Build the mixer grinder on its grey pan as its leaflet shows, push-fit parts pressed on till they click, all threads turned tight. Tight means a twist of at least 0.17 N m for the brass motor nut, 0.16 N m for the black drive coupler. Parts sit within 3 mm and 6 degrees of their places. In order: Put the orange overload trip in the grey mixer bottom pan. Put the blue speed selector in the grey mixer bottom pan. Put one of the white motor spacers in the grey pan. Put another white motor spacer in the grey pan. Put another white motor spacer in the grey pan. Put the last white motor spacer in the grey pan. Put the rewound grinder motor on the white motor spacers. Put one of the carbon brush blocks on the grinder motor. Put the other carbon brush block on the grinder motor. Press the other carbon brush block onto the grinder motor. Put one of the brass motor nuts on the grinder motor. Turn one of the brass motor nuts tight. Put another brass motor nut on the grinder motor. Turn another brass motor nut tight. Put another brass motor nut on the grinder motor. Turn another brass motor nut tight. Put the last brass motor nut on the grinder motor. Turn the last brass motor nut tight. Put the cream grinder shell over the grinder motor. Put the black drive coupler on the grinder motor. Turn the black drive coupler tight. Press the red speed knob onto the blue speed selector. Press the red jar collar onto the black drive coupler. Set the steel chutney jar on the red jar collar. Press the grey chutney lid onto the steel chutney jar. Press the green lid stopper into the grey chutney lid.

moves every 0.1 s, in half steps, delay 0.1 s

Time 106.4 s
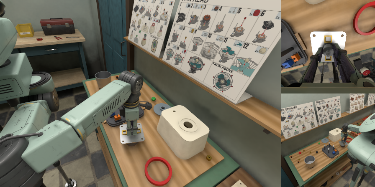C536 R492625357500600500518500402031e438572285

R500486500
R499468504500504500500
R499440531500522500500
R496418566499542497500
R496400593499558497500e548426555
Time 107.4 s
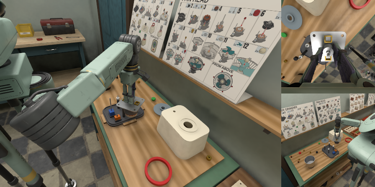C536 R489596389500600498444499417031e459553310

R469476612503566499500e554484582
R470502597502556501500e547496571
R482532557502532501500e540524540
R493552521e527538508
R501558498
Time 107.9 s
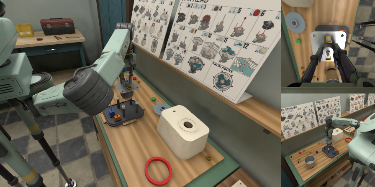C536 R483596412500600499413500450031e469553325

R499548496
R499536497
R499524497
R501510498
R499502497
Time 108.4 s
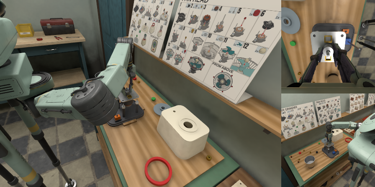C536 R483611412500600500413500451031e472560323

R498496499
hold
R500490500
hold
hold
R500496500497502497500
